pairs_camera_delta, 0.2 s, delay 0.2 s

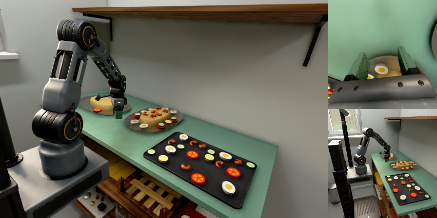R -259 28 1007, -9 92 37, -39 -38 84, 63. Base. Camera 495, 8 -92 -38

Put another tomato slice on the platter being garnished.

position x=+85 y=+38 z=-74 rotation rx=-2.7 ry=+30.5 rz=+11.8
